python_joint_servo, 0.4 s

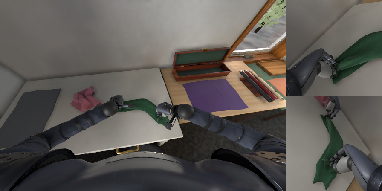R joints 19 51 -58 128 28 -55 22, 362 -115 824, 0 0 -100, 70 71 0, 2, tips 15 39 124, 21 56 127, 4 56 126, -13 56 123, -30 58 111. L joints 19 41 -56 123 2 -80 68, 435 155 824, 5 1 -100, -100 -7 -5, 3, tips 15 -37 124, 21 -54 126, 4 -55 125, -13 -57 123, -29 -58 111. Torso joints 739. Base. Head 0 57. Camera 120 0 1437, 54 0 -84, 0 -100 0
right.servo_j([0.327, 0.895, -1.012, 2.228, 0.497, -0.968, 0.392])
right.gripper.move(0.002)
right.move_thumb(0.015, 0.039, 0.124)
right.move_index(0.021, 0.056, 0.127)
right.move_middle(0.004, 0.056, 0.126)
right.move_ring(-0.013, 0.056, 0.123)
right.move_little(-0.030, 0.058, 0.111)
left.servo_j([0.331, 0.719, -0.979, 2.142, 0.027, -1.396, 1.186])
left.gripper.move(0.003)
left.move_thumb(0.015, -0.037, 0.124)
left.move_index(0.021, -0.054, 0.126)
left.move_middle(0.004, -0.055, 0.125)
left.move_ring(-0.013, -0.057, 0.123)
left.move_little(-0.029, -0.058, 0.111)
torso.move(0.739)
base.move(0.000, 0.000, 0.000)
head.move(-0.001, 0.994)

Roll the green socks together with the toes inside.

right.servo_j([0.331, 0.897, -1.010, 2.235, 0.502, -0.974, 0.393])
right.gripper.move(0.051)
right.move_thumb(0.015, 0.013, 0.125)
right.move_index(0.021, 0.079, 0.125)
right.move_middle(0.004, 0.079, 0.125)
right.move_ring(-0.012, 0.080, 0.121)
right.move_little(-0.028, 0.082, 0.109)
left.servo_j([0.334, 0.719, -0.976, 2.148, 0.031, -1.404, 1.183])
left.gripper.move(0.050)
left.move_thumb(0.015, -0.014, 0.124)
left.move_index(0.021, -0.080, 0.125)
left.move_middle(0.004, -0.079, 0.125)
left.move_ring(-0.012, -0.080, 0.122)
left.move_little(-0.028, -0.082, 0.109)
